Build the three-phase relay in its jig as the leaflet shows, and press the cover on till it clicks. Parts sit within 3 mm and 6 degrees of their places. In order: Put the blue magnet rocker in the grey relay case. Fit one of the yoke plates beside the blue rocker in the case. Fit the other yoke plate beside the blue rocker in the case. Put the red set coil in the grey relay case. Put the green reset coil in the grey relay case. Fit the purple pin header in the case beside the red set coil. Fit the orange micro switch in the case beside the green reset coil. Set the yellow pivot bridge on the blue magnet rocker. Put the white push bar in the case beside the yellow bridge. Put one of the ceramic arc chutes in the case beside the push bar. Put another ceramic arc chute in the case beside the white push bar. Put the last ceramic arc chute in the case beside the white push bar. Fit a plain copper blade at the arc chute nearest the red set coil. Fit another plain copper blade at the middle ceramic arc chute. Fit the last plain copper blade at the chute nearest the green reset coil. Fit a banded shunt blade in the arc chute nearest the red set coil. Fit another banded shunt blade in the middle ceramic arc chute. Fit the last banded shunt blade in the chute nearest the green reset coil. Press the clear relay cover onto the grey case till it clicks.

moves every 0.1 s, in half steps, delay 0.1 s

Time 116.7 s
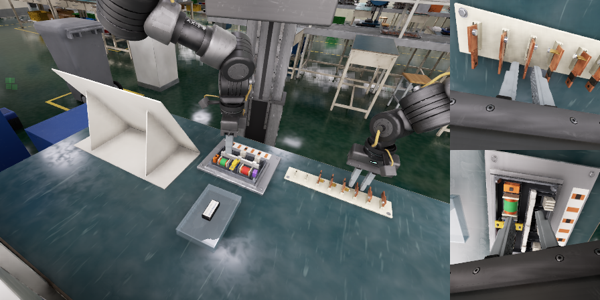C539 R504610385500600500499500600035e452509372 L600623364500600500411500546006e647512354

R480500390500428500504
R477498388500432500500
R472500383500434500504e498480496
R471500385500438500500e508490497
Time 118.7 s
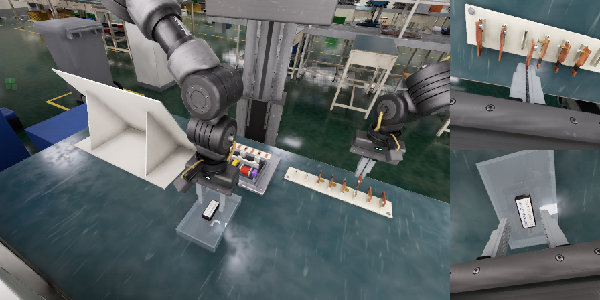C539 R493613338499600500409500542046e458505370 L597611365500600500411500546002e648506353

L404482538e383526440
L397496543e362538445
L398500544500500500500e354534454
L398500544
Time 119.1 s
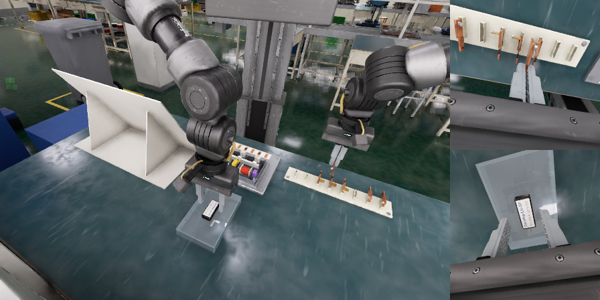C539 R493614337500600500409500542046e458505370 L578607373500600500411500546002e627510342

L397500543
L398500541
L397500543
L398500544
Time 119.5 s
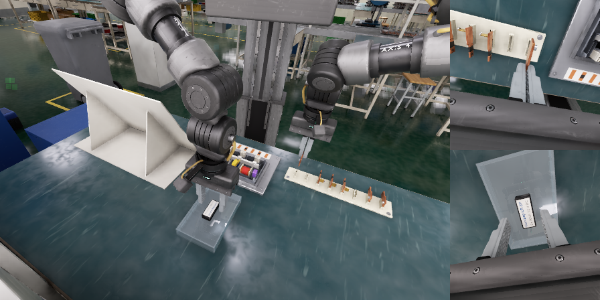C539 R493614337500600500409500542046e458505370 L558607381500600500411500546002e597516337

L398502544e356502519
L408510540e369492523
L420518532e398498527
L450524521
